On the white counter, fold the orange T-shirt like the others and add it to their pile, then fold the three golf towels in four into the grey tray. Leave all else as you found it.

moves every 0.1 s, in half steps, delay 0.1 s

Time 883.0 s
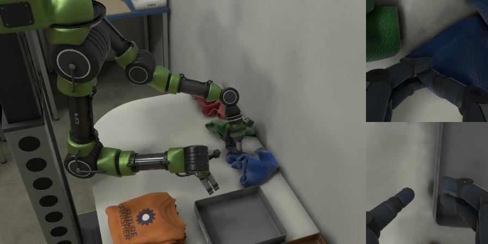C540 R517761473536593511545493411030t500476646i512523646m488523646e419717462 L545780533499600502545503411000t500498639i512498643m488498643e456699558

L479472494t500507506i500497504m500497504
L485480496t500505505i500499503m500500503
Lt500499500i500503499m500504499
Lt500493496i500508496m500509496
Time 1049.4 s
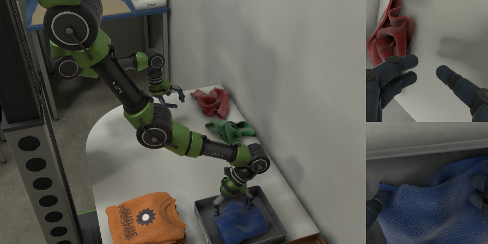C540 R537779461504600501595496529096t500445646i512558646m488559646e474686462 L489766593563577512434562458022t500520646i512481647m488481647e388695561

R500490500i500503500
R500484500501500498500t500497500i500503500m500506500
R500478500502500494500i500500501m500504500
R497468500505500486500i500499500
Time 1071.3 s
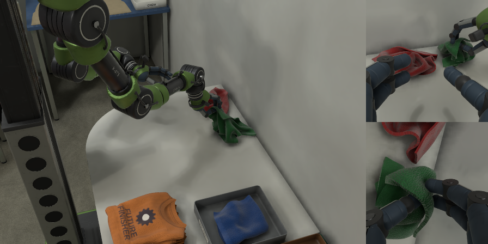C540 R529760576562568540548427549000t500492642i512506643m488510645e455687494 L478744603596526492492500400040t500529645i512472647m488472647e393695553

R484416468509508495500
R480414464510508493500
R473414459510506493500
R470412457510506493500
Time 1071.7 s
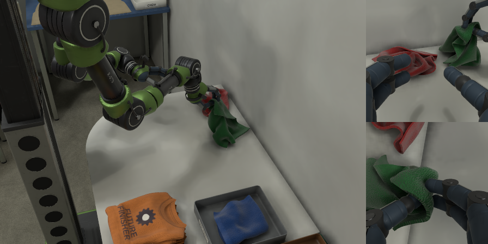C540 R526745570566564541548423543000t500492641i512506643m488510645e450691485 L478744603596526492492500400040t500529645i512472647m488472647e393695553

R468412453510508493500
R467412452510508493500
R465416450510508493500
R465420450510508493500
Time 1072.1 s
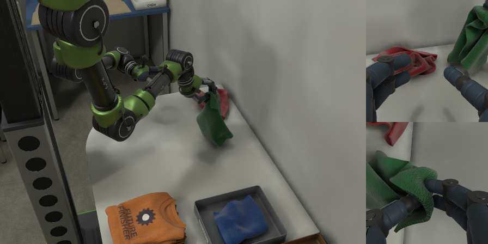C540 R521730563569559542546419536000t500492641i512506643m488510645e443694476 L478744603596526492492500400040t500529645i512472647m488472647e393695553

R466426449510508493500
R468432450509508492500
R469436451506508492500
R471440452503510490500
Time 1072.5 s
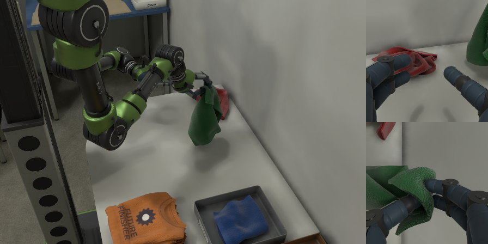C540 R516718555574554542545416530000t500493641i512506643m488510645e437695468 L478744603596526492492500400040t500529645i512472647m488472647e393695553

R473444454500510490500
R473450454499512489500
R473452454499512489500
R473456454499512489500
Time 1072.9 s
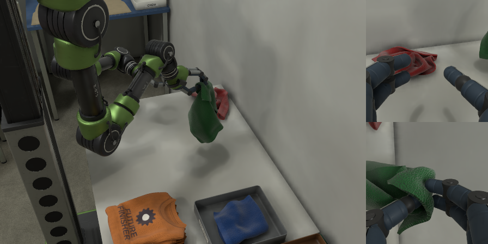C540 R512710548578550538542413528000t500493641i512506643m488510645e433696463 L479744603596526492492500400040t500529645i512472647m488472647e393695553

R474458455499512489500
R479464456497510490500
R480468460497510490500
R482474464499508492500
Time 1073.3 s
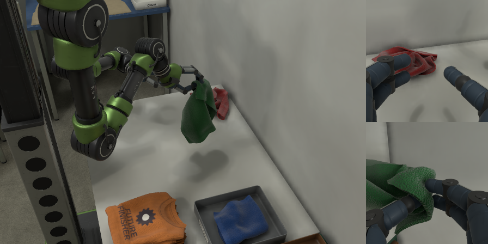C540 R508703541583545532538411526000t500493641i512506643m488510645e430696458 L478744603596526492492500400040t500529645i512472647m488472647e393695553

R485480471498508493500
R489488479
R493492487500504497500
R496496492500502497500
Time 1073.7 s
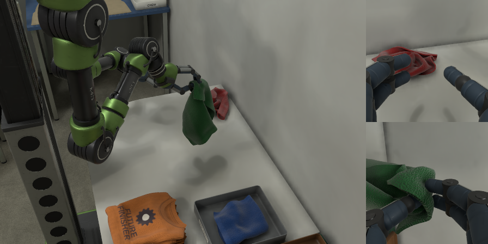C540 R506699536586542528536410526000t500493641i512506643m488510645e429696454 L478744603596526492492500400040t500529645i512472647m488472647e393695553

hold
hold
hold
hold
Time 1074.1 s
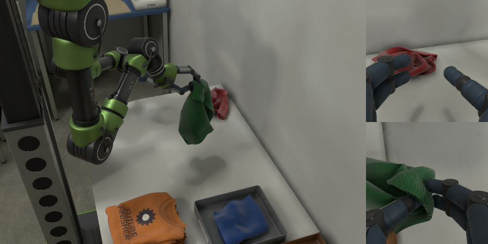C540 R505699535587542527535410525000t500493641i512506643m488510645e429696454 L478744603596526492492500400040t500529645i512472647m488472647e393695553

hold
R497498500
hold
hold
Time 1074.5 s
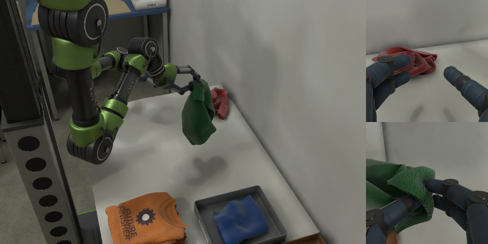C540 R505699535587542527535410525000t500493641i512506643m488510645e429696454 L478744603596526492492500400040t500529645i512472647m488472647e393695553

hold
hold
L498498499
R497490498e500490500 L498488499e500490500
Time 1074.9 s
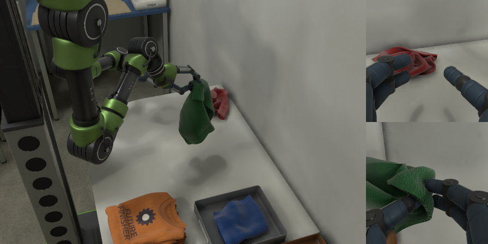C540 R505699535587542527535410525000t500493641i512506643m488510645e429696454 L478744603596526492492500400040t500529645i512472647m488472647e393695553

R497472498e500472500 L498472499e500472500
R498454499e500456500 L498454499e498456499
R498440499e500448503 L498440499e500446497
R498436499e502446504 L498436499e498444496
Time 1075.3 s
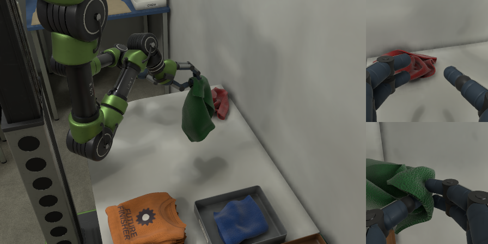C540 R505694535587542527535410525000t500493641i512506643m488510645e429692454 L479739603596526493492500400040t500529645i512472647m488472647e393691553

R497438498e500446503 L498438499e500444497
R498452499e498446496 L498452499e500446503
R498470499e498460496 Le502462504
L498488499
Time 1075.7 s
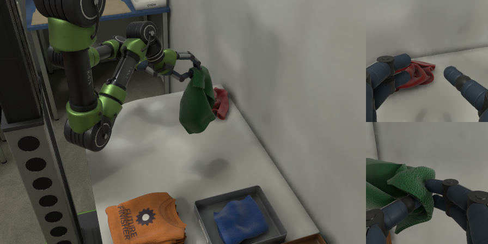C540 R505685535587542527535410525000t500493641i512506643m488510645e429683454 L478730603596526493492500400040t500529645i512472647m488472647e393682553

hold
hold
hold
hold
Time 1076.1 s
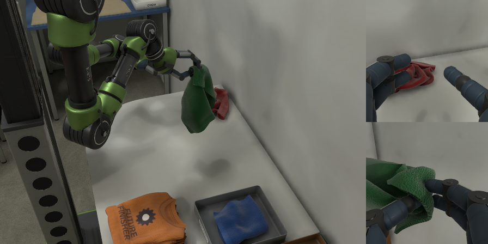C540 R505684535587542527535410525000t500493641i512506643m488510645e429681454 L478729603596526492492500400040t500529645i512472647m488472647e393680553

hold
hold
hold
hold
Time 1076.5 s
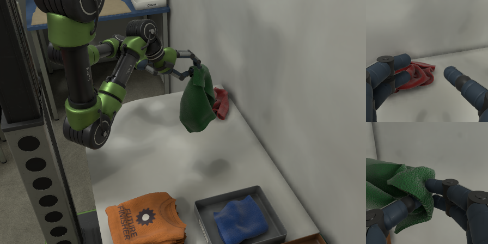C540 R505684535587542527535410525000t500493641i512506643m488510645e429681454 L478729603596526492492500400040t500529645i512472647m488472647e393680553

hold
hold
hold
hold
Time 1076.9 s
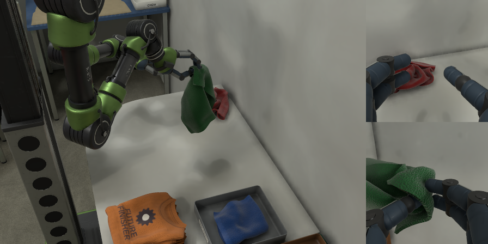C540 R505684535587542527535410525000t500493641i512506643m488510645e429681454 L478729603596526492492500400040t500529645i512472647m488472647e393680553

hold
hold
hold
hold
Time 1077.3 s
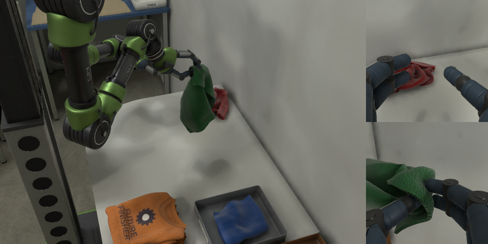C540 R505684535587542527535410525000t500493641i512506643m488510645e429681454 L478729603596526492492500400040t500529645i512472647m488472647e393680553

hold
hold
hold
L505500486500500497500
L515500474499502494500
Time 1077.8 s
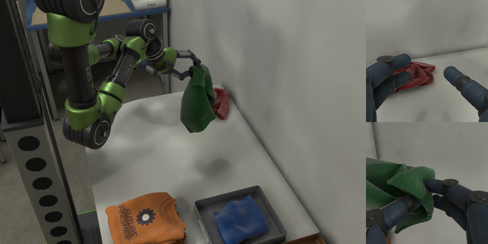C540 R505684535587542527535410525000t500493641i512506643m488510645e429681454 L479729603596526492492500400040t500529645i512472647m488472647e393680553

L526504450499504492500
L536508430499506489500
L538512411498506486500
L536516401498506486500
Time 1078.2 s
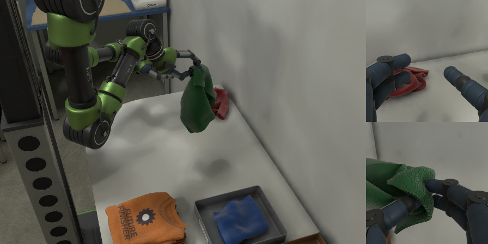C540 R505684535587542527535410525000t500493641i512506643m488510645e429681454 L482730597597522491490500400040t500529645i512472647m488472647e391679552

L528518395497506488500
L522522396497504490500
L512524396496504492500
L502528398496504495500
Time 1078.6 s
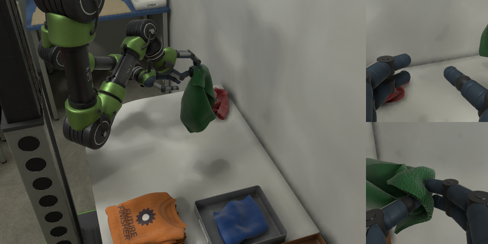C540 R505684535587542527535410525000t500493641i512506643m488510645e429681454 L488733580598515488487499401040t500529645i512472647m488472647e385679551

L493532401
L485536405498504499500
L475540408499504502500
L469542413500506503500
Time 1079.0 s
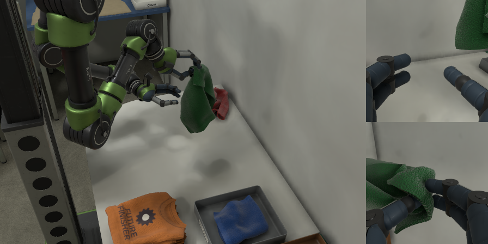C540 R505684535587542527535410525000t500493641i512506643m488510645e429681454 L488738564598512486486498401040t500529645i512472647m488472647e378678553

L461544420504506505500
L458544430505504506500
L463536446505504506500
L471528462
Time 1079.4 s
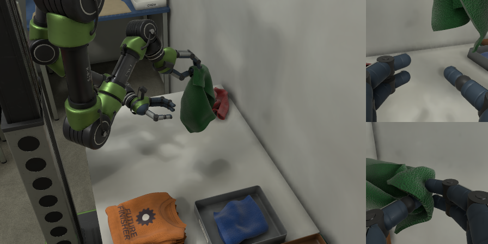C540 R505684535587542527535410525000t500493641i512506643m488510645e429681454 L481746549597515483483499401040t500529645i512472647m488472647e372677557

L481516478
R498500499
hold
hold
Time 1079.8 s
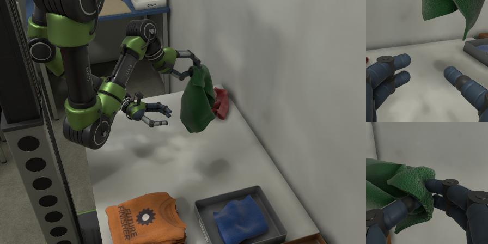C540 R505684535587542527535410525000t500493641i512506643m488510645e429681454 L478749545597517483482500402040t500529645i512472647m488472647e370676559

hold
L504496488500504500500
L510492477500508500500
L520486460500514500500
L530484448500518500500
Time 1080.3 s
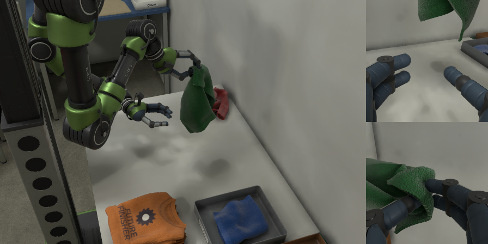C540 R505684535587542527535410525000t500493641i512506643m488510645e429681454 L479748543597517480480500402040t500529645i512472647m488472647e370676560

L538482441498522499500
L541482440498524499500
L544482446500524497500
L545484449500524497500i500501499m500501499
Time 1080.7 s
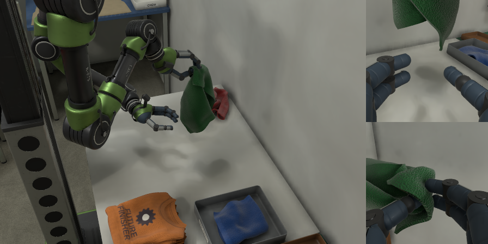C540 R505684535587542527535410525000t500493641i512506643m488510645e429681454 L485745534594516469468500405040t500529645i512472647m488472647e374678564

L547486453500520497500t500499500
L549486457498516499500t500498500i500502500m500502500
L551488463498512499500t500495499i500504499m500504499
L552488469498510499500t500498500i500501500m500501500
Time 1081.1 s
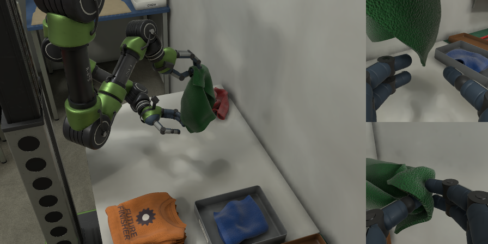C540 R505684535587542527535410525000t500493641i512506643m488510645e429681454 L492743526590515459459500409038t500528645i512474646m488474646e383679566

L545490477t500494499i500504499m500504499
L537492485501506498500t500501501i500499501m500499501
L522496491t500501501
hold
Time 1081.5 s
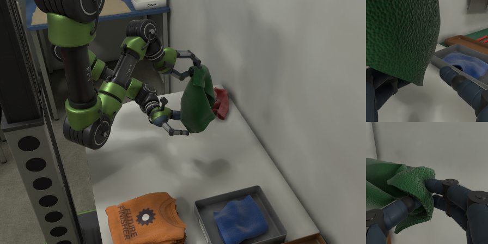C540 R505684535587542527535410525000t500493641i512506643m488510645e429681454 L500742522588514455454500411032t500525645i512476646m488476646e391680566

L501500498500500500500
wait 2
L498498499
Lt500497499i500502499m500503499
L500500497t500491497i500507498m500507498
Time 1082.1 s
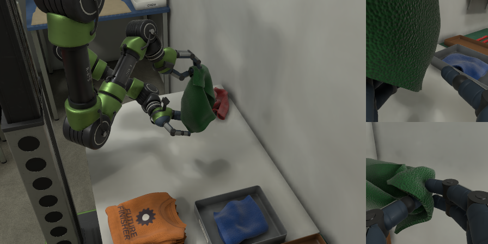C540 R505684535587542527535410525000t500493641i512506643m488510645e429681454 L501742522588514455454500411034t500526646i512475647m488475647e392681566

L501502498t500498500i500501500m500501500
L502502497t500490497i500508498m500507498
L501502498t500500501i500501501m500501501
Lt500493498i500506499m500506499
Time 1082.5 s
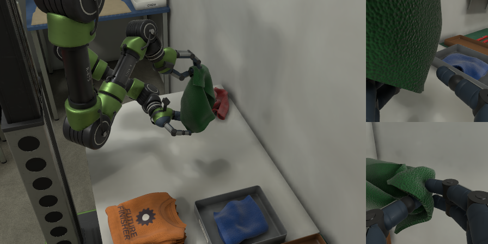C540 R505684535587542527535410525000t500493641i512506643m488510645e429681454 L502742521588514455454500411020t500518644i512481645m488481645e393681566

L498500499t500484494i500513496m500513496
Lt500499500i500502500m500502500
Lt500496499i500504499m500504499
Lt500510505i500494503m500495503
